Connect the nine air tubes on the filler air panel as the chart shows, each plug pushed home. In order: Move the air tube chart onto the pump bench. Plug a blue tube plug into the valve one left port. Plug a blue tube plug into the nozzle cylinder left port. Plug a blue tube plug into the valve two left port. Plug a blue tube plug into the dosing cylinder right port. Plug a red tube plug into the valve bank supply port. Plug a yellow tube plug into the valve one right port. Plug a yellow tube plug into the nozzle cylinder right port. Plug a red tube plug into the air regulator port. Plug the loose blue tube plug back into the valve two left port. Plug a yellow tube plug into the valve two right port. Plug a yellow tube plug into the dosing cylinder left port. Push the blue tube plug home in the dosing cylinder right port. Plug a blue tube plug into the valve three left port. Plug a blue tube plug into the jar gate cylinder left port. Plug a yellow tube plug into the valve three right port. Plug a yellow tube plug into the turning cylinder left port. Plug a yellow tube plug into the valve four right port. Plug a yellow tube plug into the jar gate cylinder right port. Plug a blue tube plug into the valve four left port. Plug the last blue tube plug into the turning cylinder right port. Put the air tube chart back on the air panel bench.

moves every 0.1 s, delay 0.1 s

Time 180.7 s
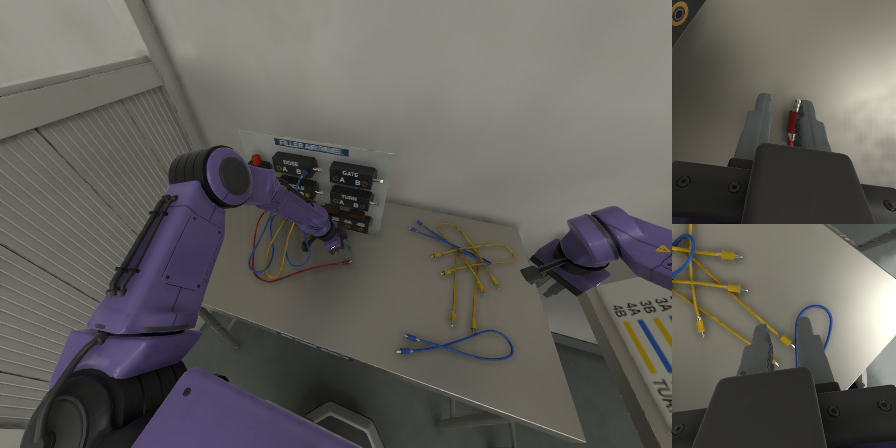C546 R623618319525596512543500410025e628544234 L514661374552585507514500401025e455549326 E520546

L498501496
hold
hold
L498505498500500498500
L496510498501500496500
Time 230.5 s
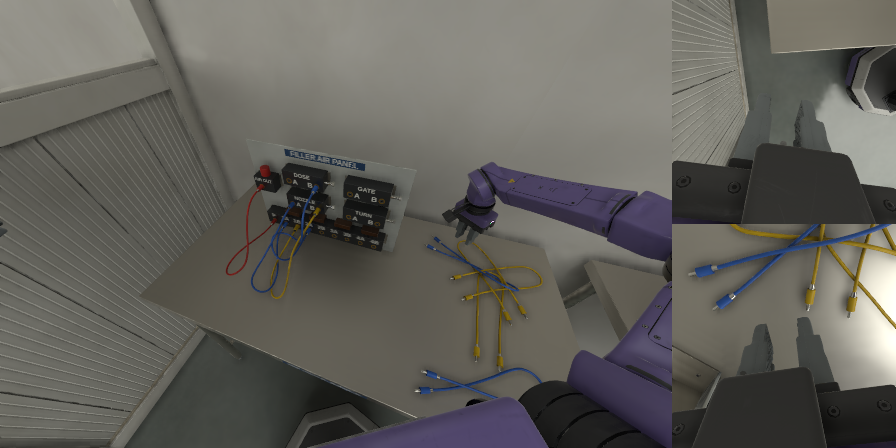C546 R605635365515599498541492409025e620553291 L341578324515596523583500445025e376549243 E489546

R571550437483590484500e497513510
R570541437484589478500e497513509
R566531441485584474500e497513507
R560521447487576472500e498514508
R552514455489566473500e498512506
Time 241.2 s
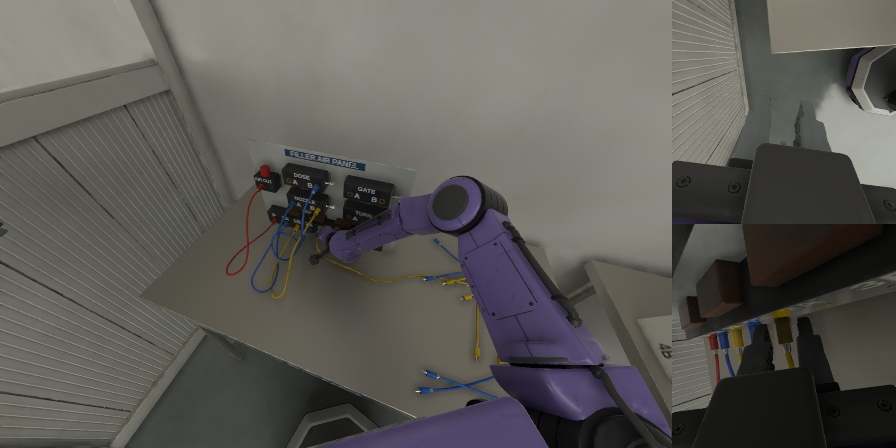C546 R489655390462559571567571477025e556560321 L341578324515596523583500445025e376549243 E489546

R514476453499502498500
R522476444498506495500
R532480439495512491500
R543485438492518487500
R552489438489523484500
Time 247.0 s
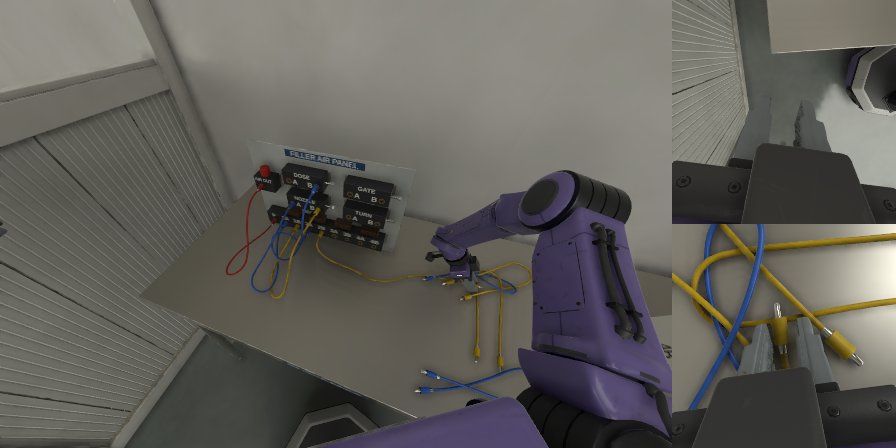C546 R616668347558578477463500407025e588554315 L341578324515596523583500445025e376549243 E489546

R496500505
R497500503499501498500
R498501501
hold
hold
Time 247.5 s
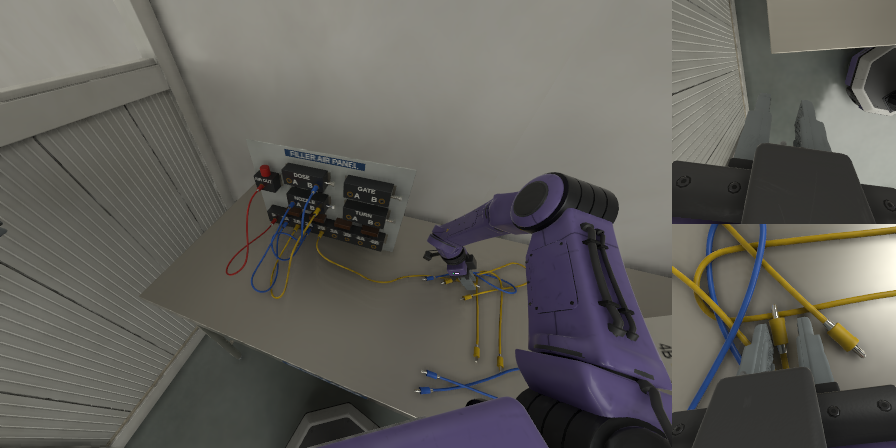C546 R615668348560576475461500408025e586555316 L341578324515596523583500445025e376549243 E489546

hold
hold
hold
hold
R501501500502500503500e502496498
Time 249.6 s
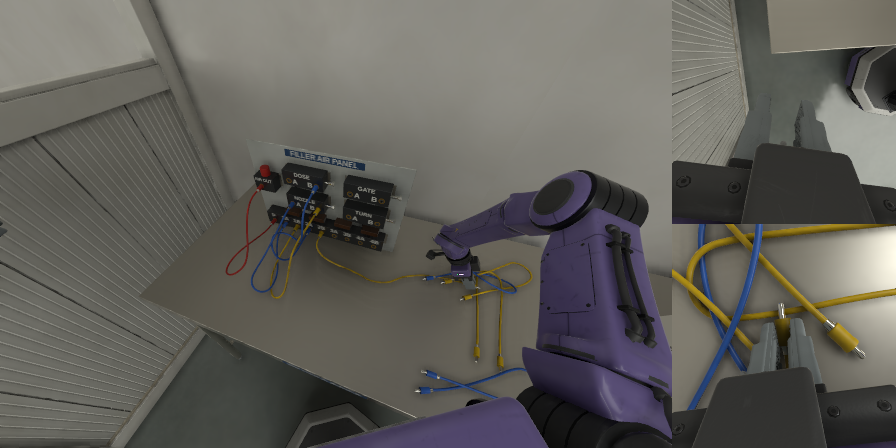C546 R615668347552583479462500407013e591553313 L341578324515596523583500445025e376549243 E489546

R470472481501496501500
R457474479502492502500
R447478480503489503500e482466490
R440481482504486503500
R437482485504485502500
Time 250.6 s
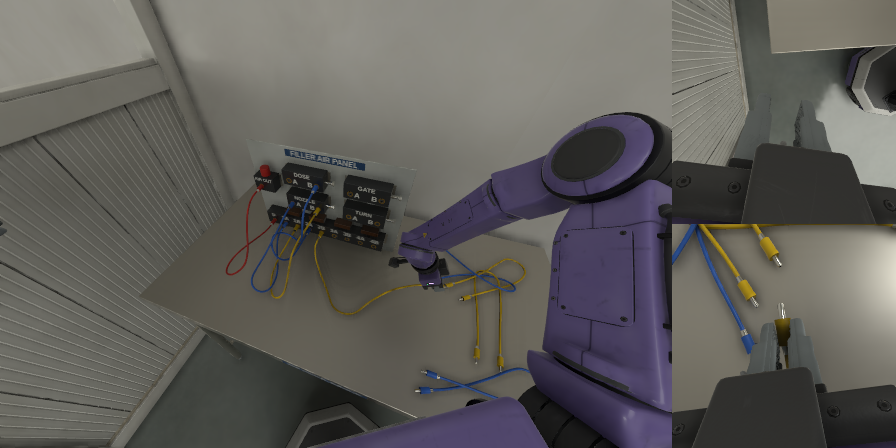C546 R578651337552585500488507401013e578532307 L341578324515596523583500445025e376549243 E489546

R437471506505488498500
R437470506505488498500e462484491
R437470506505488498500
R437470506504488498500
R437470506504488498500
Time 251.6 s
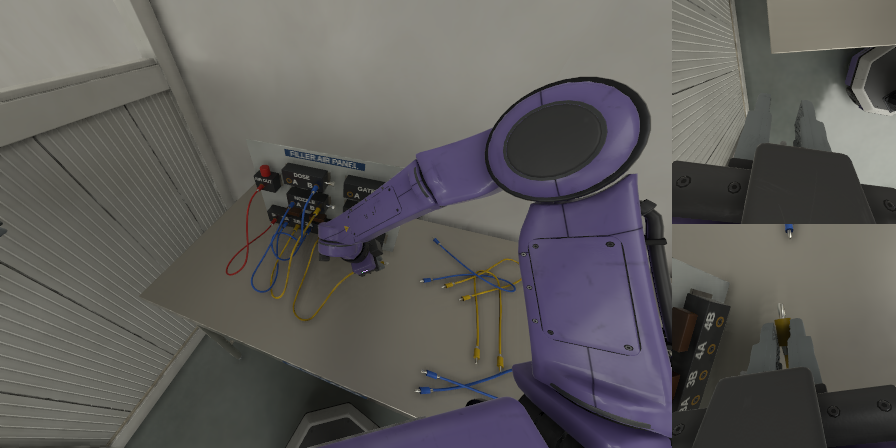C546 R530629342552581528520520404013e553522300 L341578324515596523583500445025e376549243 E489546

R440464518502479500500
R443462522501475500500
R446460526501472500500
R447459528500470500500
R447458530500468500500
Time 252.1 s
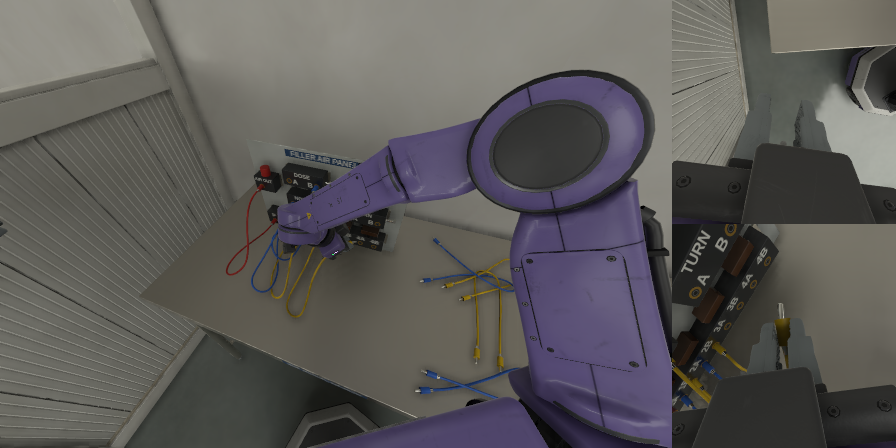C546 R508615349542580543547521414013e545520295 L341578324515596523583500445025e377549243 E489546

R446459531500468501500
R444460532501469502500
R440463535503469505500
R437465538504470508500
R432470542505471512500e496516516
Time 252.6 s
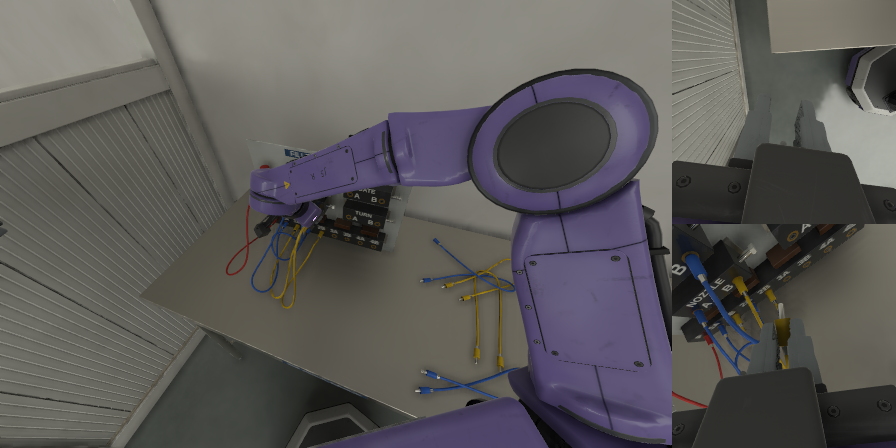C546 R487600361520580556576523440013e544520295 L341578324515596523583500445025e376549243 E489546

R432476546505473514500
R441489553504478514500
R454503560503482512500
R472518562
R487528559
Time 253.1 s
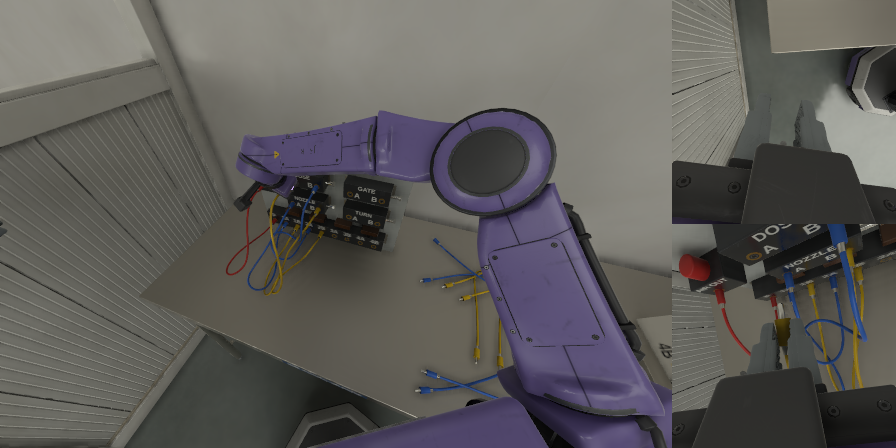C546 R464594379490579561586537466013e541529303 L341578324515596523583500445025e376549243 E489546

R496530547
R499526534
R500517520
R500510510
hold
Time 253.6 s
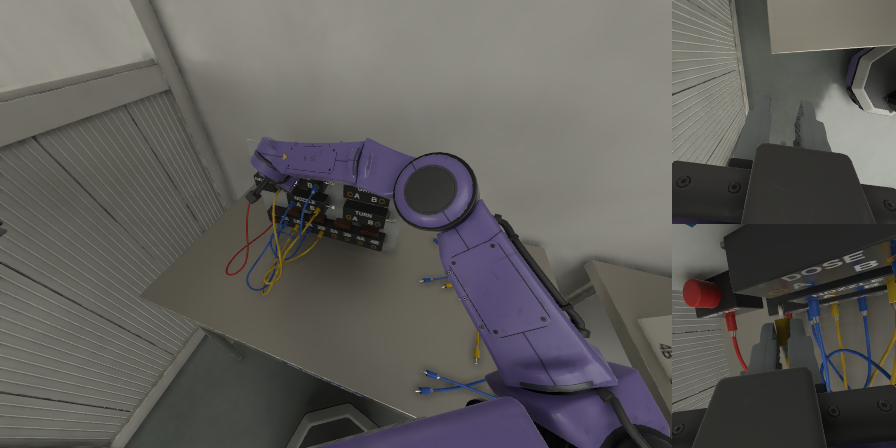C546 R462603394486578561586540470013e536544310 L341578324515596523583500445025e376549243 E489546

R501502501500500501500
hold
hold
R500500500
hold
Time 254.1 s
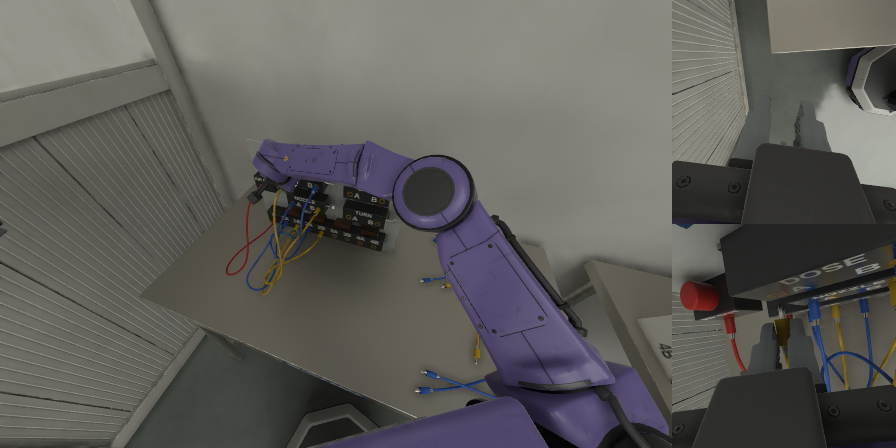C546 R462604395485578561586541470013e536545311 L341578324515596523583500445025e376549243 E489546

hold
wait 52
R501499502
R502499504499499500500
R503499507
R504499509
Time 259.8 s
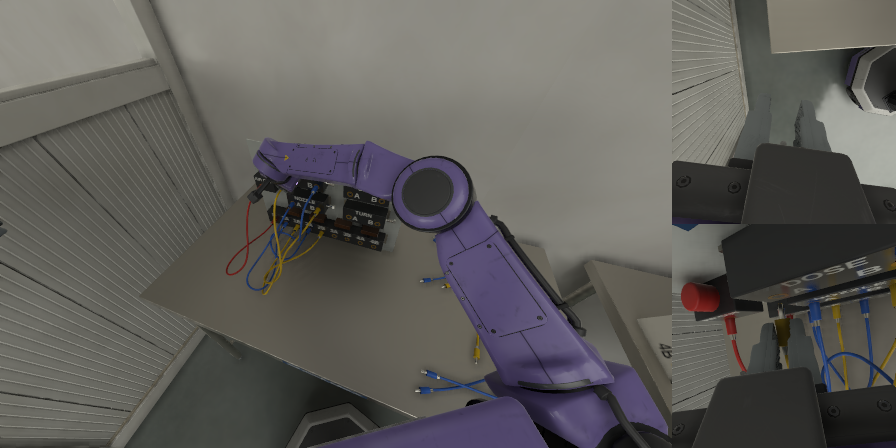C546 R462604396485578561586541470013e536546311 L341578324515596523583500445025e376549243 E489546

R504499510
R504499510
R505500511
R506500513
R506500515
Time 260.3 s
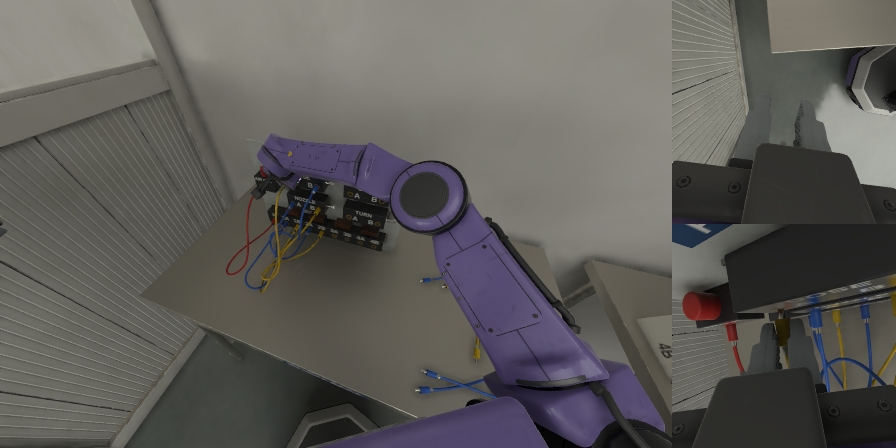C546 R463603399484578560587540470013e536548313 L341578324515596523583500445025e377549244 E489546

R506500515
R506500516
R506500516
hold
hold
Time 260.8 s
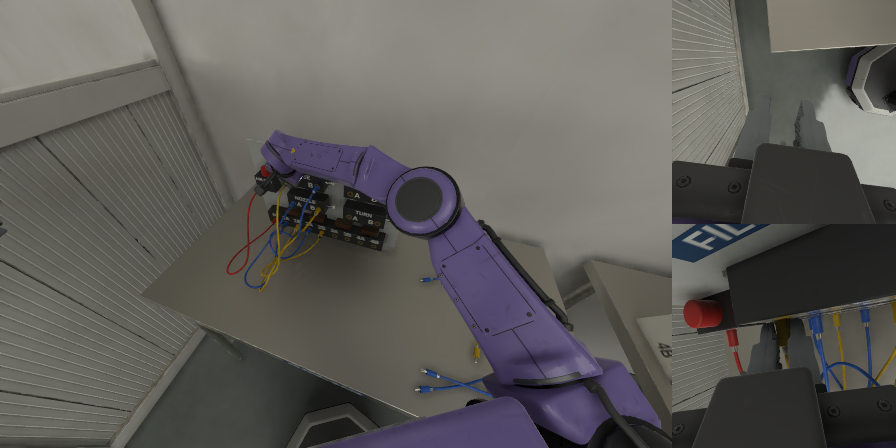C546 R464603401484579559587540470013e535551314 L341578324515596523583500445025e377549244 E489546

R503500507
R501500502
R501500500
hold
hold
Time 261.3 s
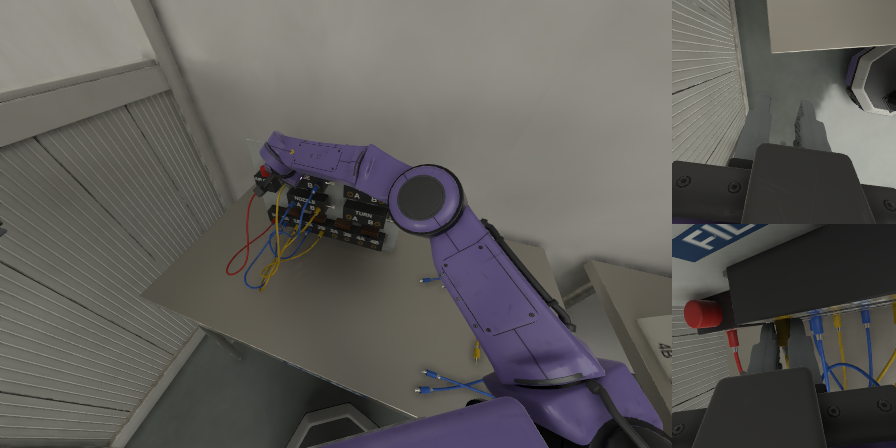C546 R464603400484579560586540470013e535550313 L341578324515596523583500445025e377549243 E489546

hold
hold
hold
R501500501500500500512
hold
hold
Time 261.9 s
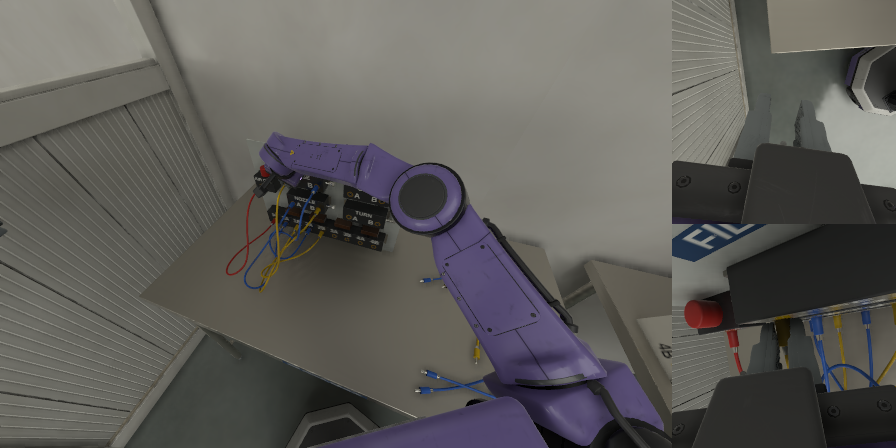C546 R464603400484578560586541470022e536549313 L341578324515596523583500445025e377549243 E489546

hold
R500499498
R501493492
R503484484
R507475473500500499500
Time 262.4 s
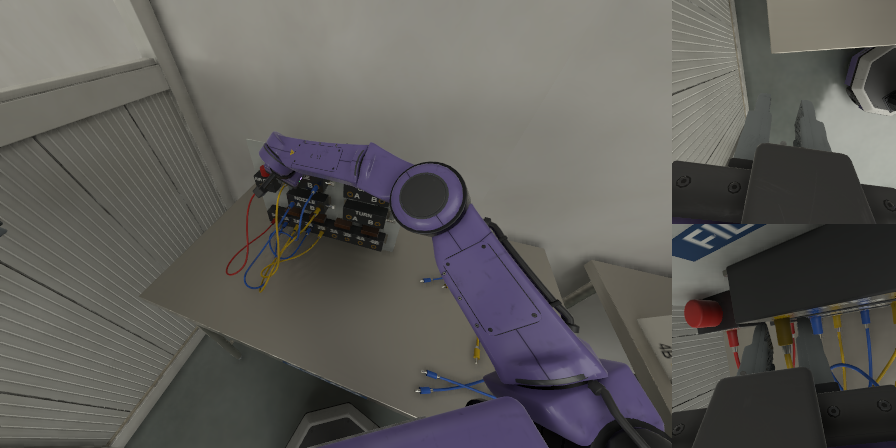C546 R464603399484578560587540470025e536549312 L341578324515596523583500445025e377549243 E489546

R514470463499500497500
R529474456498501492500e526452481
R544483454496501487500e529453478
R551495459495501484500
R550506469494501485500
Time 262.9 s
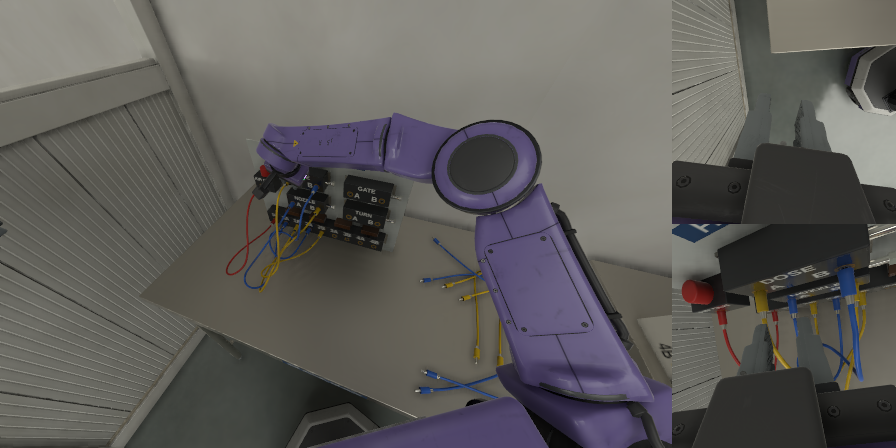C546 R472594386490580559589533470025e544534308 L341578324515596523583500445025e377549243 E489546

R537514484495501489500
R522518497497501493500
R510515503
hold
hold
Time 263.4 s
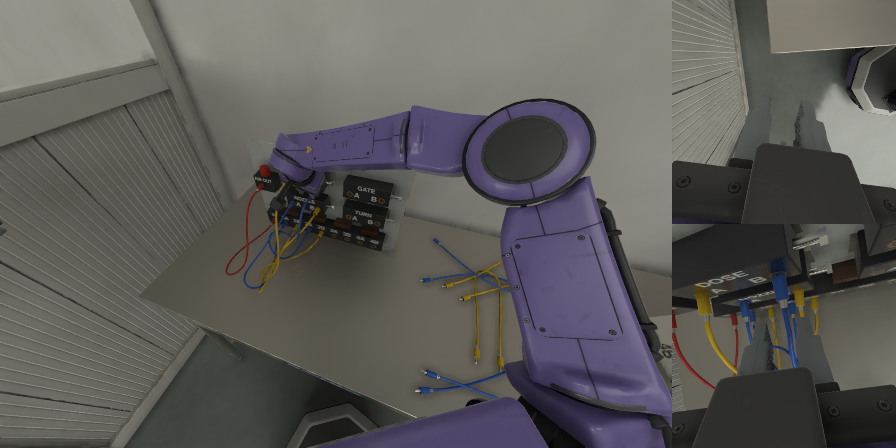C546 R483598381500583556592521468025e550528305 L341578324515596523583500445025e376549243 E489546

hold
hold
hold
R500504503
R500508506
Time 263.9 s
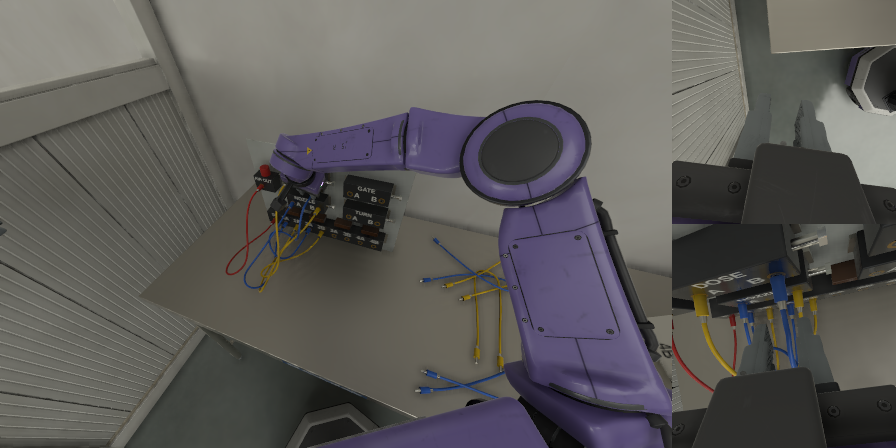C546 R484599381501583556592521468025e549528305 L341578324515596523583500445025e376549243 E489546

R501512508
R501514509
R501514509
R501513508
R501509506
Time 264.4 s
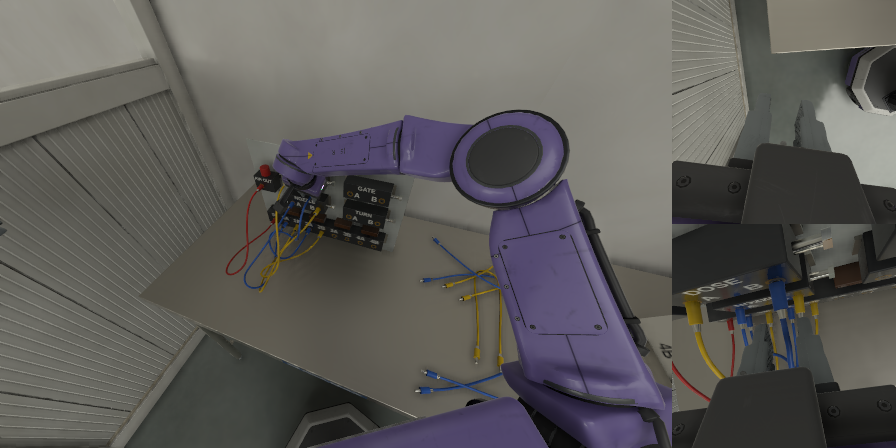C546 R484603384501583556592521467025e549531307 L341578324515596523583500445025e376549243 E489546

hold
hold
R500500500500500500475
R500500500
hold
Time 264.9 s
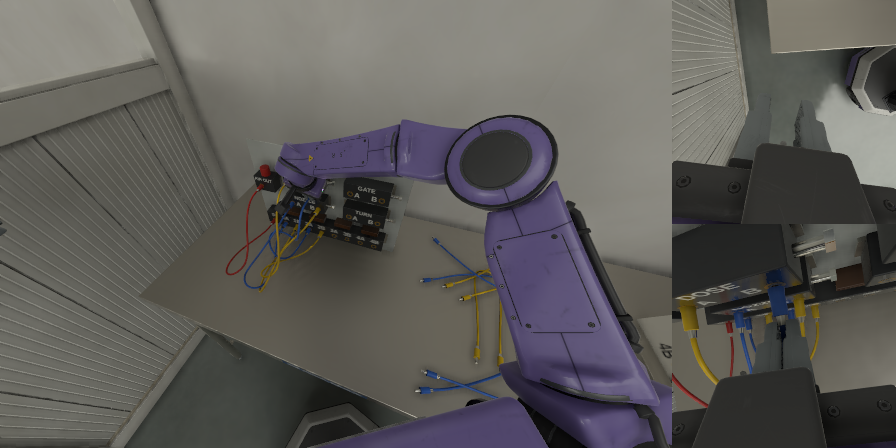C546 R484605385501583556592521468005e548533308 L341578324515596523583500445025e376549243 E489546

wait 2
R502500504
R503500507
R505500512
R506501515
R506501515
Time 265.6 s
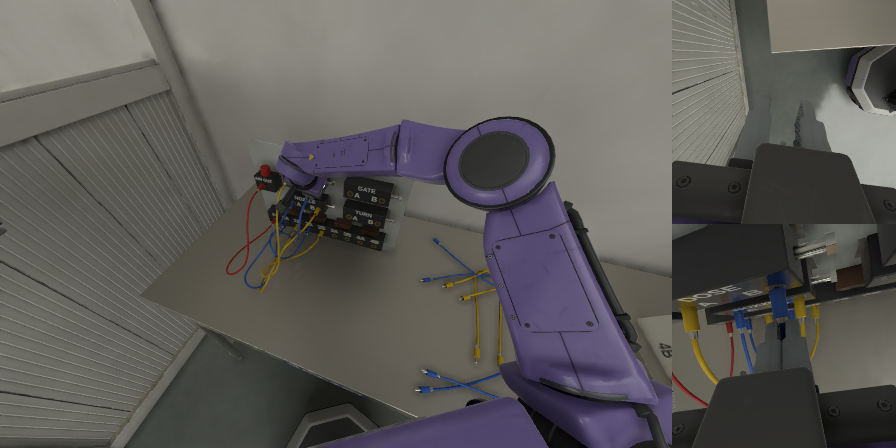C546 R484604387501583555592521468005e548533309 L341578324515596523583500445025e377549244 E489546

hold
R503502505
R500502498
R500502497
hold
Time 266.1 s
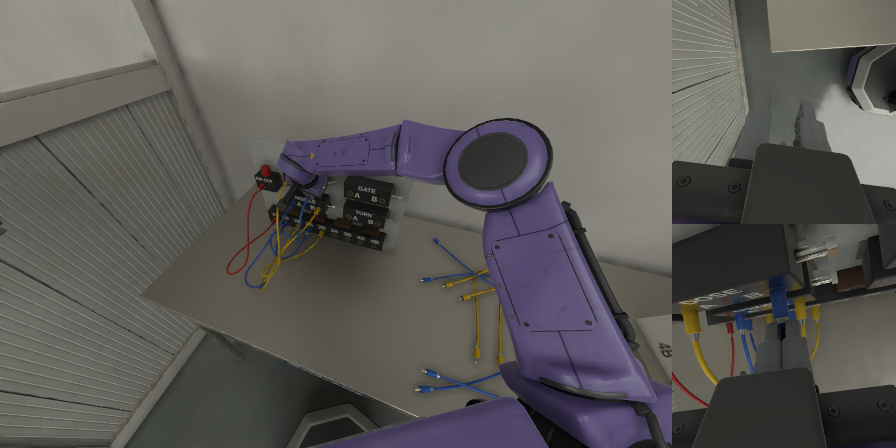C546 R484604387501583555592521468005e549534310 L341578324515596523583500445025e377549244 E489546

hold
hold
hold
R501501501500500500520
hold
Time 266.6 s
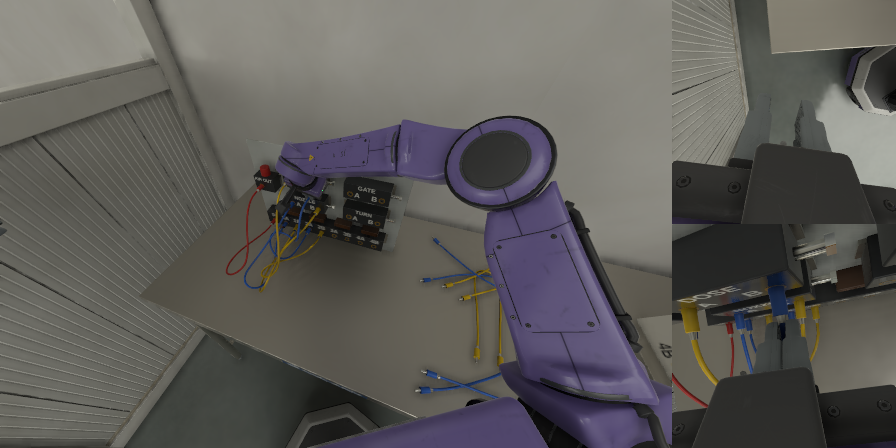C546 R484605386501583556592521468005e548533308 L341578324515596523583500445025e377549244 E489546

hold
hold
R500495496
R499486489
R503476481500499499500
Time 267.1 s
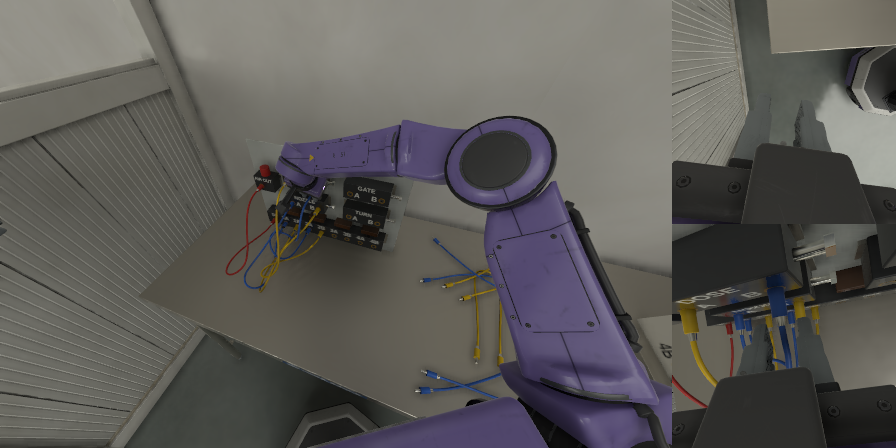C546 R484604386501583556592521468025e548533308 L341578324515596523583500445025e376549243 E489546

R509467472499498498500
R523467465498495496500
R540472461497491493500e542465474
R553485460497486491500
R562501461496483490500
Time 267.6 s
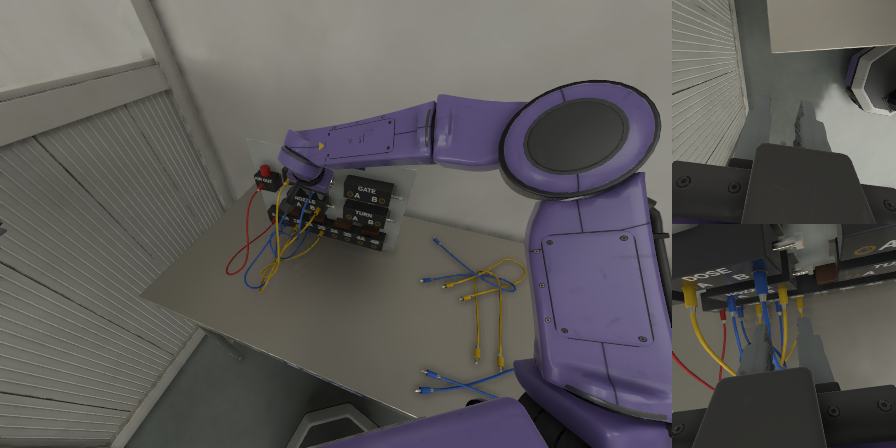C546 R491594375501584555595517473025e556524303 L341578324515596523583500445025e377549243 E489546

R563519464495480491500
R560535468495479493500
R555547472494479495500
R550555475494479496500
R547558477494479497500
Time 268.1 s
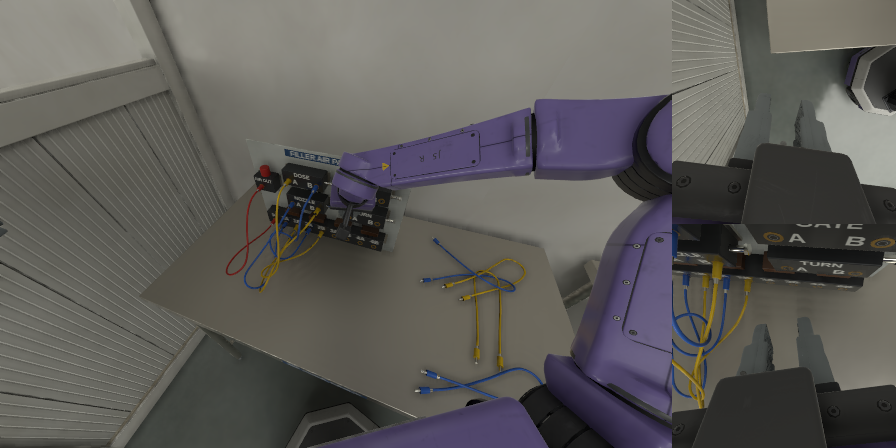C546 R513603363496586550600506497025e578520296 L341578324515596523583500445025e376549243 E489546

R546560478495479497500
R545561478495480497500
R546562478495480497500
R545561478495480497500
R545561478495480497500
